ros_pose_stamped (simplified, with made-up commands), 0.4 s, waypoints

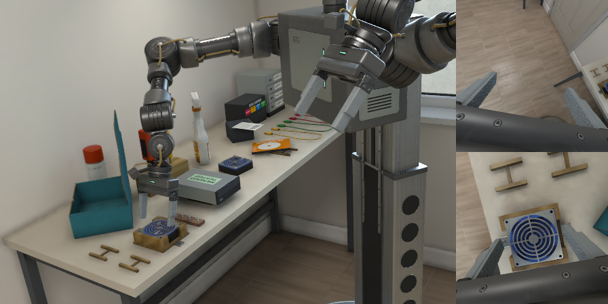R 577 -121 850, 25 17 -95, 56 -83 0, 98. L 373 459 1256, 64 3 -76, 2 -100 -2, 110. Base. Camera 790 1183 1520, -30 -88 -35, -93 36 -10
right_pose: {position: {x: 0.5766, y: -0.1210, z: 0.8504}, orientation: {x: -0.945, y: -0.287, z: -0.148, w: 0.045}}
right_gripper: {position: 0.0976}
left_pose: {position: {x: 0.3727, y: 0.4589, z: 1.2561}, orientation: {x: -0.939, y: -0.005, z: -0.343, w: 0.013}}
left_gripper: {position: 0.1100}
base: {forward: 0.0000, left: 0.0000, turn_left: 0.000}

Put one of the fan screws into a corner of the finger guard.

right_pose: {position: {x: 0.5654, y: -0.1353, z: 0.8581}, orientation: {x: -0.964, y: -0.200, z: -0.172, w: 0.035}}
right_gripper: {position: 0.0305}
left_pose: {position: {x: 0.3726, y: 0.4590, z: 1.2561}, orientation: {x: -0.939, y: -0.005, z: -0.343, w: 0.013}}
